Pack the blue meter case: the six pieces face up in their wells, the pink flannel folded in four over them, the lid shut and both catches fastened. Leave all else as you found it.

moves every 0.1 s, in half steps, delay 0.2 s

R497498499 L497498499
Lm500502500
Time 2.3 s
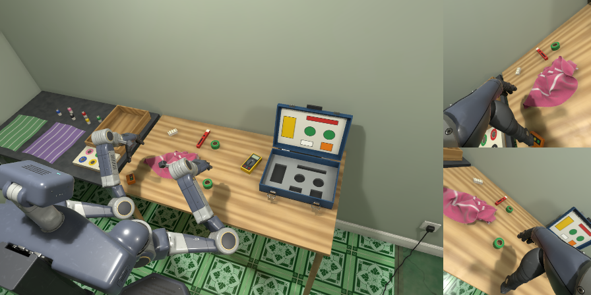C548 R450764448500600500534500594096t515488623i521606624m504606625r487607622l472604602e478755368 L371763492500600500466500406096t515512623i521394624m504394625r487393622l472396602e371763413

Li498500500m500519499r500511501l500502501
Li496500500m500544485r500542494l502524507
Li495500500m501554462r502563467l506554496
Lm502539457r503549448l507560468
Li498500500m502516470l505537455
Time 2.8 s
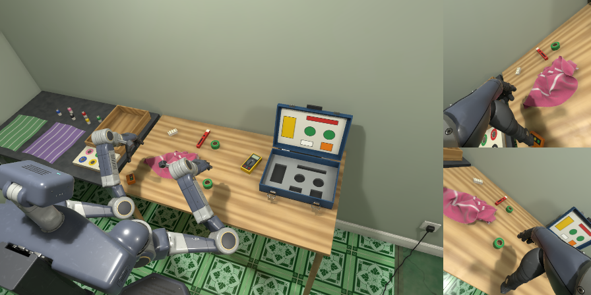C548 R450764448500600500534500594096t515488623i521606624m504606625r487607622l472604602e478755368 L371763492500600500466500406080t515512623i517394624m505440608r488439612l474425609e371763413

Lm501504488l501510466
Lm500501494
Lm500500496r500500498l500498495
Lr500499496l501499497
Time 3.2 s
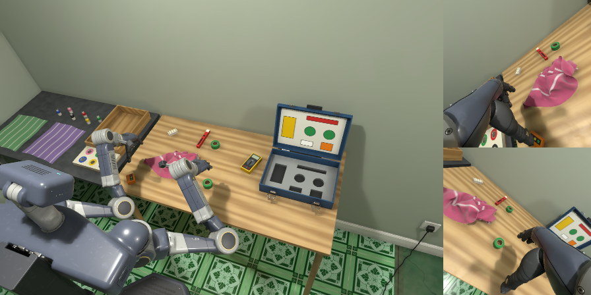C548 R450764448500600500534500594096t515488623i521606624m504606625r487607622l472604602e478755368 L371762492500600500466500406072t515512623i515395624m506456577r490460570l478462563e371763413

L498494501501498497500
L498484505505498496500r500500498l500500499e495500509
L500474509506496495500r500500499e491502515
L499466512507494492500e489500520
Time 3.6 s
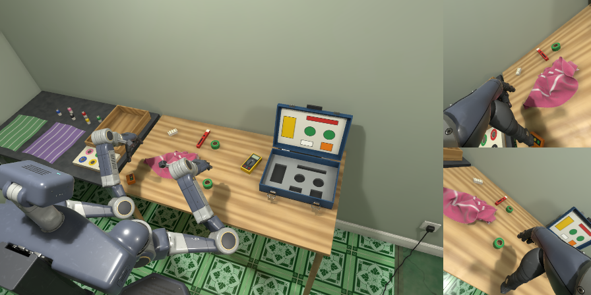C548 R450764448500600500534500594096t515488623i521606624m504606625r487607622l472604602e478755368 L372761492501600501467502406072t515512623i515394624m506456575r490460567l479461560e370763414

L500454515510492489500e487498526
L501446517514492487500e483500530
L501440517516492486500e480500533
L502434514516490486500e477498537
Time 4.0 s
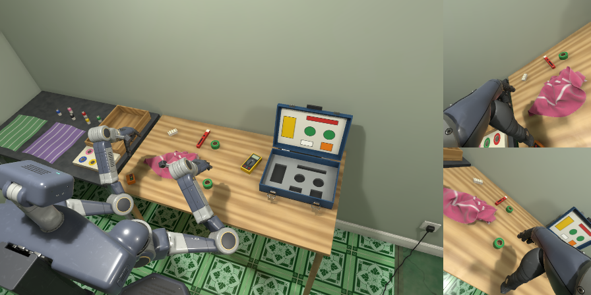C548 R450764448500600500534500594096t515488623i521606624m504606625r487607622l472604602e478755368 L373751496508599509472511405072t515512623i515394624m506456575r490460566l479461560e367762419

L504430514517490484500e473496541
L505428511517492484500e467496544
L505430506517492484500e462496546
L507434501517492484500e456496549
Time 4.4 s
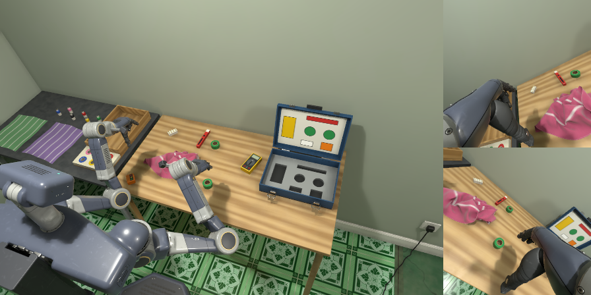C548 R450764448500600500534500594096t515488623i521606624m504606625r487607622l472604602e478755368 L374736500518596523481526405072t515512623i515394624m506456575r490460566l479461560e362761428

L512440497515494484500e452496548
L513446494512496488500e445492549
L513458490511498491500e441492544
L514474487509498491500e437496540
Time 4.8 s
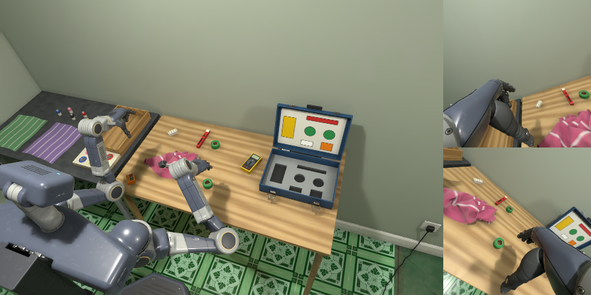C548 R450764448500600500534500594096t515488623i521606624m504606625r487607622l472604602e478755368 L378723500526590534489538408072t515512623i515394624m506456575r490460566l479461560e351760439

L516490486504498494500e432492540
L513504485500496496500e430488539
L509520487497496497500e427488533
L506536489494494501500e427488527
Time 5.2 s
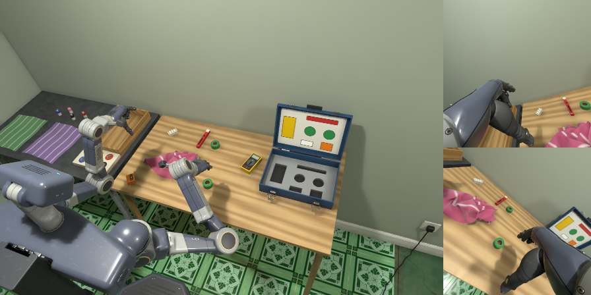C548 R450764448500600500534500594096t515488623i521606624m504606625r487607622l472604602e478755368 L381720498529588539493542409072t515512623i515394624m506456575r490460566l479461560e336758448

L498550490490492502500e424488521
L491564489486492504500e424488517
L482574490484490507500e427486514
L473582493482486508500e429486508
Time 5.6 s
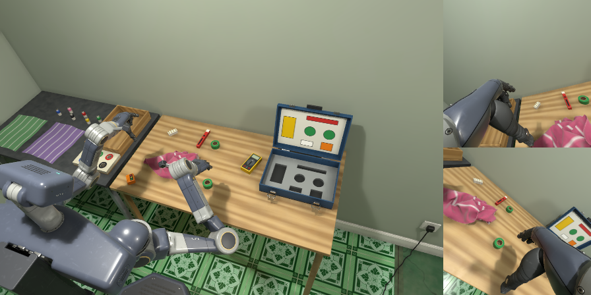C548 R450764448500600500534500594096t515488623i521606624m504606625r487607622l472604602e478755368 L382731496525591534498536407072t515512623i515394624m506456575r490460566l479461560e320756453

L465586492479484507500e429486504
L458586490479484507500e434486499
L451586489480482509500e439486497
L449584488480480509500e446486496
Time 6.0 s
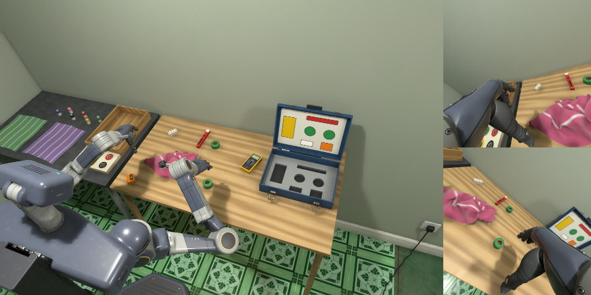C548 R450764448500600500534500594096t515488623i521606624m504606625r487607622l472604602e478755368 L374750494516596523508522403072t515512623i515394624m506456575r490460566l479461560e304753454

L448578487482480508500e449486495
L447570485482480508500e455488492
L448562482484482509500e461490491
L452554482486484508500e468492493
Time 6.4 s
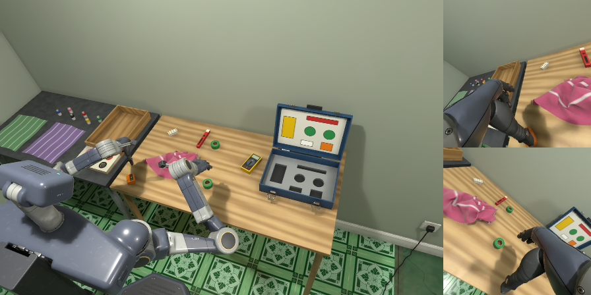C548 R450764448500600500534500594096t515488623i521606624m504606625r487607622l472604602e478755368 L362768491507599511522509403072t515512623i515394624m506456575r490460566l479461560e292750452

L458544484487486506500e473492493
L466534487491488504500e480492494
L475526489494492505500e485494496
L483516492495494504500e493496499
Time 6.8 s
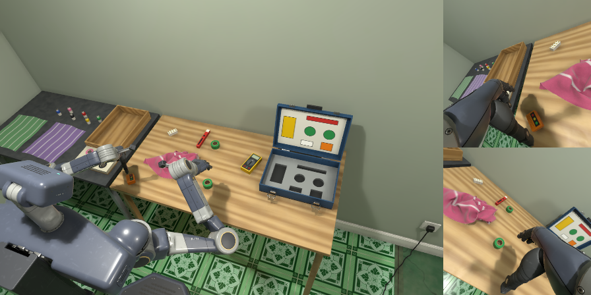C548 R450764448500600500534500594096t515488623i521606624m504606625r487607622l472604602e478755368 L353779487502600502532502405072t515512623i515394624m506456575r490460566l479461560e286749450

L491506495
hold
hold
hold
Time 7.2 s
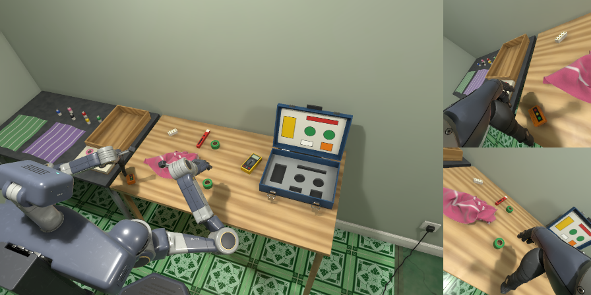C548 R450764448500600500534500594096t515488623i521606624m504606625r487607622l472604602e478755368 L351781486500600500535500406072t515512623i515394624m506456575r490460566l479461560e285748450

hold
L499498498
L498498496
hold
L499498498
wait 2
L499518498t500492502i500508502
L499538498t500488502i500511502
L499554498499500498500t500489501i500508501
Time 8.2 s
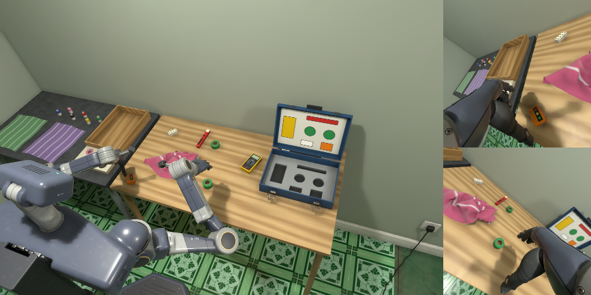C548 R450764448500600500534500594096t515488623i521606624m504606625r487607622l472604602e478755368 L351781486500600500535500406072t515512623i515395624m506456575r490460566l479461560e285749449

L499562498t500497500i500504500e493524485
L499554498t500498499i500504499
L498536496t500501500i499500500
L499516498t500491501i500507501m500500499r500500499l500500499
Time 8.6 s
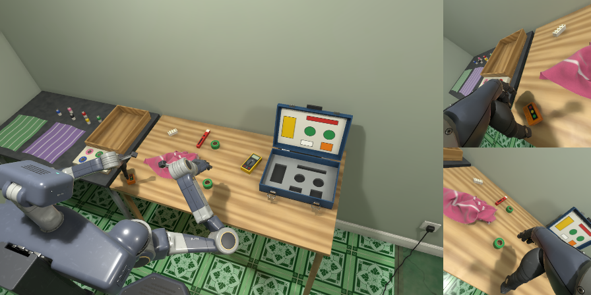C548 R450764448500600500534500594096t515488623i521606624m504606625r487607622l472604602e478755368 L351794486500600500535500406055t515501625i515406626m506456575r490460566l479461560e283754446

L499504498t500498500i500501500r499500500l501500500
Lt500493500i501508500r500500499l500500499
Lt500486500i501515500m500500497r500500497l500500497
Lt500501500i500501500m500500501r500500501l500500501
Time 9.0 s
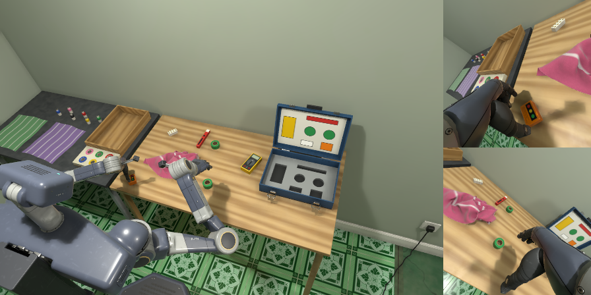C548 R450764448500600500534500594096t515488623i521606624m504606625r487607622l472604602e478755368 L351797486500600500535500406048t515496625i515411626m506456574r490460566l479461559e283755446

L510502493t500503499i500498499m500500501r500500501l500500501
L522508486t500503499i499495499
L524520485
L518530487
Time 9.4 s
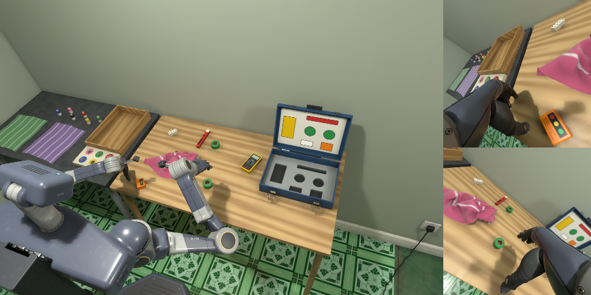C548 R450764448500600500534500594096t515488623i521606624m504606625r487607622l472604602e478755368 L352798485500600500535500406043t515493625i516415625m506456574r490460566l478461559e285756446

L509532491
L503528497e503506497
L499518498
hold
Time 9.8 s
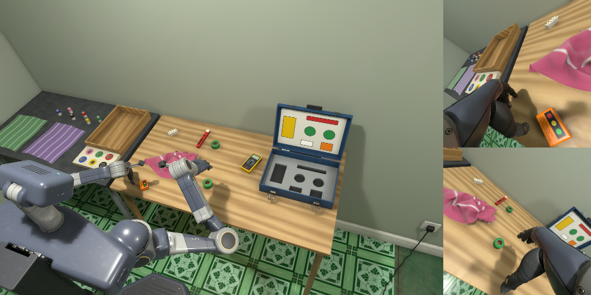C548 R450764448500600500534500594096t515488623i521606624m504606625r487607622l472604602e478755368 L356804483500600500535500406041t515491624i515415625m506456574r490460566l478461559e288759445

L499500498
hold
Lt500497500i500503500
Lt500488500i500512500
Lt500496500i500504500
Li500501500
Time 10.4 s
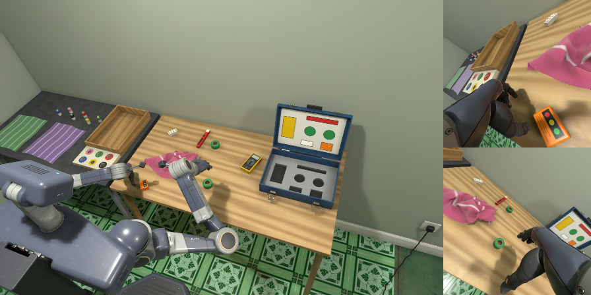C548 R450764448500600500534500594096t515488623i521606624m504606625r487607622l472604602e478755368 L356806483500600500535500406038t515490624i515417625m506456574r490460566l478461559e288759445

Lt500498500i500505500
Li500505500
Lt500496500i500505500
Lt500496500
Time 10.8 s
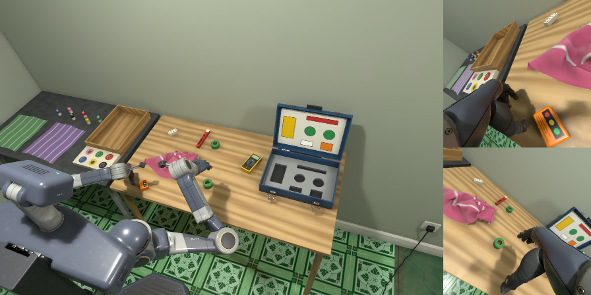C548 R450764448500600500534500594096t515488623i521606624m504606625r487607622l472604602e478755368 L356806483500600500535500406029t515484624i515424625m506456574r490460566l478461559e288759445

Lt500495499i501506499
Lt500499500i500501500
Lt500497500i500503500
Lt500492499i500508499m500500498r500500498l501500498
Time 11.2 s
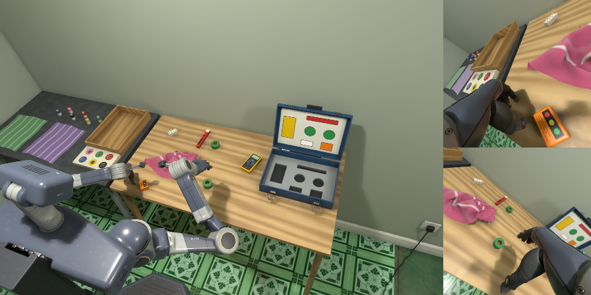C548 R450764448500600500534500594096t515488623i521606624m504606625r487607622l472604602e478755368 L356806483500600500535500406021t515479624i516429625m506456574r490460566l478461559e288759445

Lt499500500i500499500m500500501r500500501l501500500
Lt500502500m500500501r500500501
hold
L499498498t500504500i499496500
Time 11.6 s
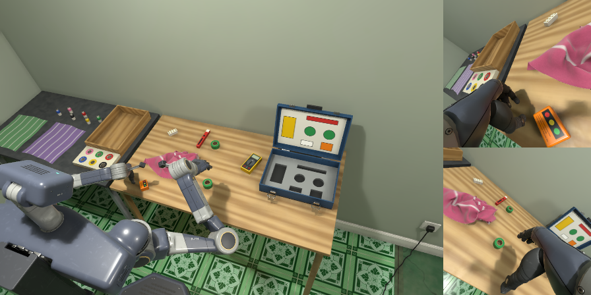C548 R450764448500600500534500594096t515488623i521606624m504606625r487607622l472604602e478755368 L356806483500600500535500406019t515477624i515430625m506456574r490460566l479461559e288759445

L501482497t500511500i500489500
L505462496t500517500i500483500
L518460487
L534470478t500508500e536490521
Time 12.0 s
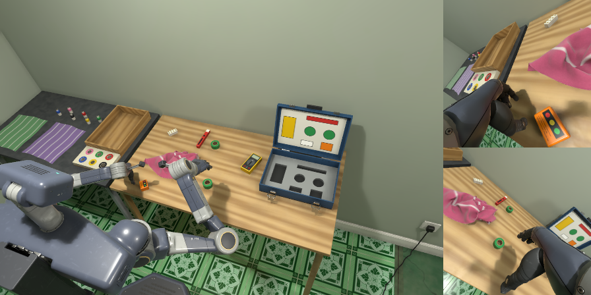C548 R450764448500600500534500594096t515488623i521606624m504606625r487607622l472604602e478755368 L357802483500600500535500406036t515488624i515418625m506456574r490460566l479461559e288758446

L547482472e547494520
L552492470e553500515
L546500470e549502511
L536500477
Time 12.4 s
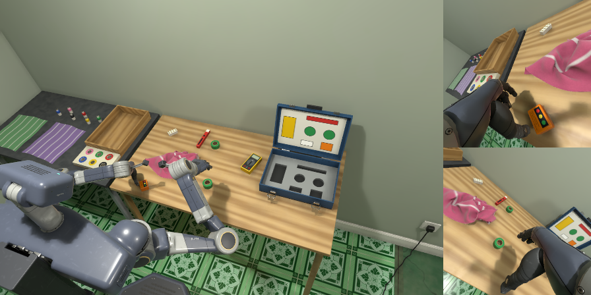C548 R450764448500600500534500594096t515488623i521606624m504606625r487607622l472604602e478755368 L366798477500600500535500406047t515496624i515411625m506456574r490460566l479461559e298757450

L520498486
hold
L499500498
hold
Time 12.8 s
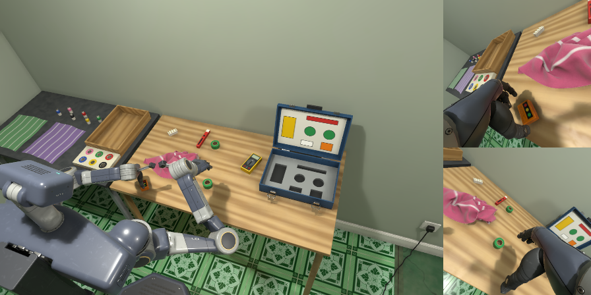C548 R450764448500600500534500594096t515488623i521606624m504606625r487607622l472604602e478755368 L371798474500600500535500406047t515496624i515411625m506456574r490460566l479461559e303757451

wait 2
L497516499t500497500i500502500
L497532499t500492500i500507500m500500499r500500499
L497536499t500497500i500504500m500501500r499500500
L499530498t500494500i500506500m500500499r500500499
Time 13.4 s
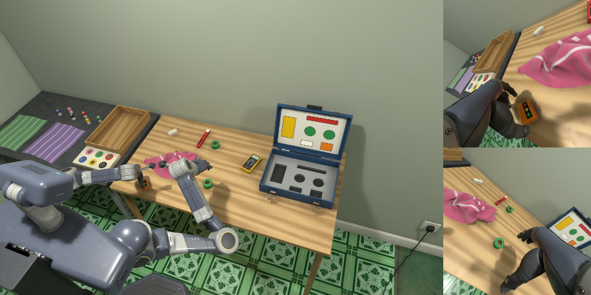C548 R450764448500600500534500594096t515488623i521606624m504606625r487607622l472604602e478755368 L371800474500600500535500406045t515494624i515412625m506456574r490460566l479461559e303759450

L497518499t500501500i500499500m500500501r500500501
hold
hold
L498498496
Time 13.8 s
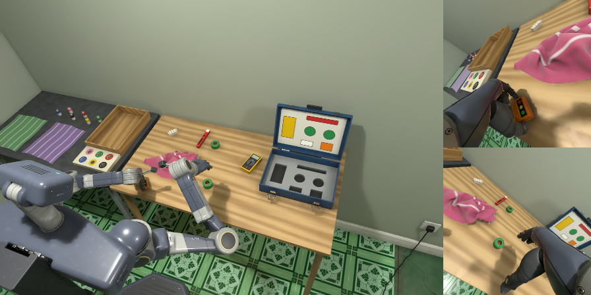C548 R450764448500600500534500594096t515488623i521606624m504606625r487607622l472604602e478755368 L371806475500600500535500406038t515490624i515417625m506456574r490460566l479461559e302761449

Lt500496500i500505500
Lt500488500i500513500r500500499
Lt500492500i500508500
Lm500500499
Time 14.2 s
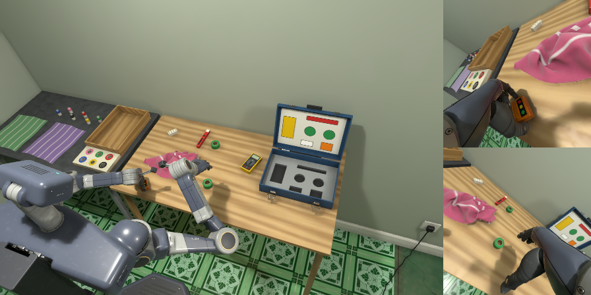C548 R450764448500600500534500594096t515488623i521606624m504606625r487607622l472604602e478755368 L371806474500600500535500406033t515487624i515421625m506456575r490460566l479461559e302761449

Lt501490499i501509499m500500497r500500497l500500498
Lt501484497i501516497
Lm500500497r500500497l501500497
Lt501482497i502518497m500500497r500500497
Lm500500497r500500497l501499498
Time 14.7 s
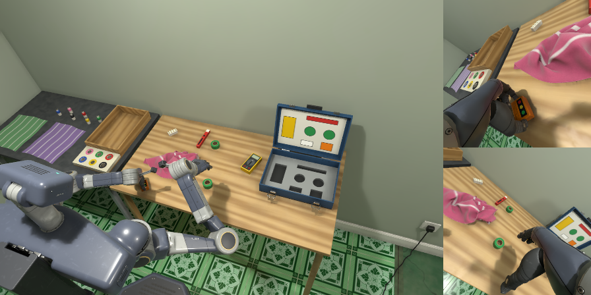C548 R450764448500600500534500594096t515488623i521606624m504606625r487607622l472604602e478755368 L371806474500600500535500406030t515484624i515423625m506456572r490460563l479461557e302761449

Lm500500497r500500497l500500498
Lm500500497r500500497l500500498
L499496498
L499476498m500500497r500499498l500499498e502486510
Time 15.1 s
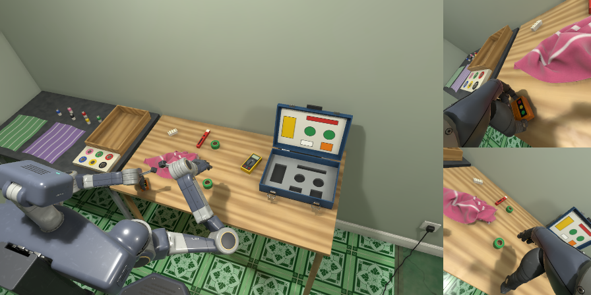C548 R450764448500600500534500594096t515488623i521606624m504606625r487607622l472604602e478755368 L371806474500600500535500406030t515484624i515423625m506456568r490460560l479460554e302761449

L501454497500502500500
L506440493500512500500m500500497r500499498l500499498
L512434488500524500500
L519440483500540500500e490466516
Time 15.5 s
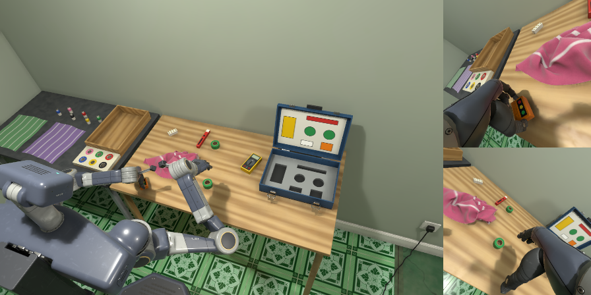C548 R450764448500600500534500594096t515488623i521606624m504606625r487607622l472604602e478755368 L371799474500600500533500406030t515484624i515423625m506456565r490459558l479459552e303757451

L522452477500552500500m500499499r499498499l500499499e480466514
L524460476500556500500e476470509
L526462475502556499500e477474506
L524466476501550497500e480478505
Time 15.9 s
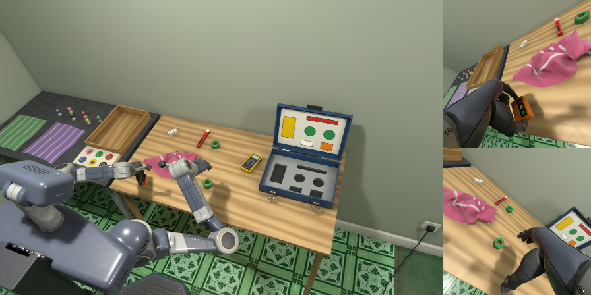C548 R450764448500600500534500594096t515488623i521606624m504606625r487607622l472604602e478755368 L376787470500600500501500400030t515484624i515423625m506456563r490458556l478458551e299750454

L519472480499542498500
L510482489500524500500
hold
hold
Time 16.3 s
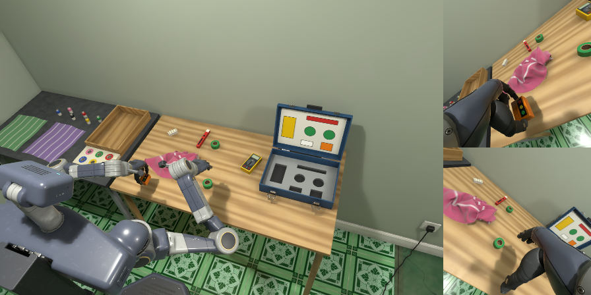C548 R450764448500600500534500594096t515488623i521606624m504606625r487607622l472604602e478755368 L381781466500600500467500406030t515484624i515423625m506455563r490457556l478458551e296746455

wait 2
E498499
E483494
E454485
E420474
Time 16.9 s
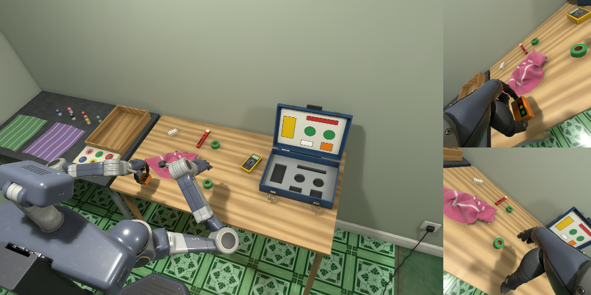C548 R450764448500600500534500594096t515488623i521606624m504606625r487607622l472604602e478755368 L381781466500600500466500406030t515484624i515423625m506455563r490457556l478458551e296747455

E391464
E374458
E372457
E385462
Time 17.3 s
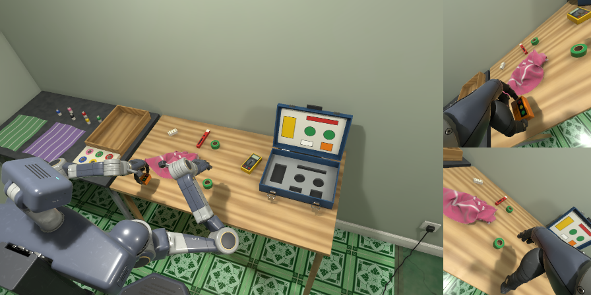C548 R450764448500600500534500594096t515488623i521606624m504606625r487607622l472604602e478755368 L381781466500600500466500406030t515484624i515423625m506455563r490457556l478458551e296747455

E413471
E449483
hold
hold
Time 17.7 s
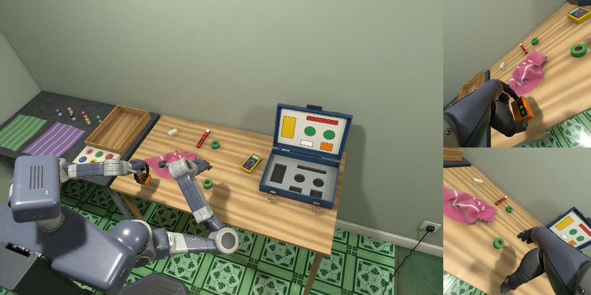C548 R450764448500600500534500594096t515488623i521606624m504606625r487607622l472604602e478755368 L381781466500600500466500406030t515484624i515423625m506455563r490457556l478458551e296747455

hold
hold
hold
hold
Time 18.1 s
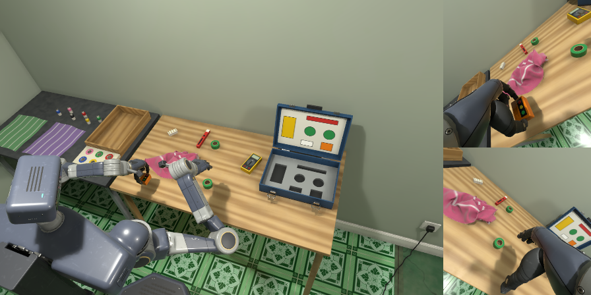C548 R450764448500600500534500594096t515488623i521606624m504606625r487607622l472604602e478755368 L381781466500600500466500406030t515484624i515423625m506455563r490457556l478458551e296747455

hold
B503496500
B507489500
B511482499
B516475498
B520469498
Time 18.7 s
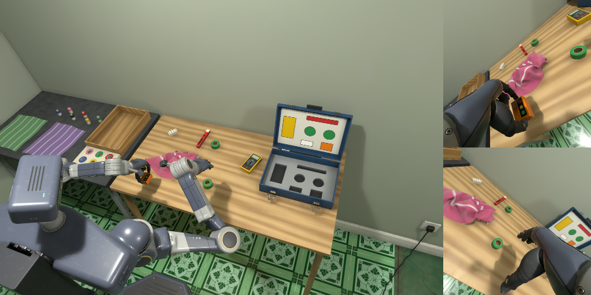C548 R454764449500600500534500594096t515488623i521606624m504606625r487607622l472604602e483755369 L385780467501600500466501406030t515484624i515423625m506455563r490457556l478458551e301747456

B524463499
B527458498
B530453498
B532449498
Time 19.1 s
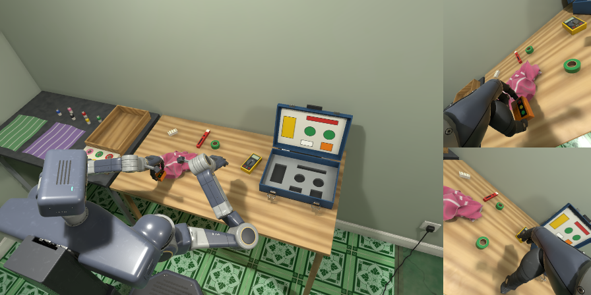C548 R473764452500600500535500594096t515488623i521606624m504606625r487607622l472604602e501755372 L405781471500600500465500406030t515484624i515423625m506455563r490457556l478458551e320747460

B535446498
B536444497
B537443497
B537442497
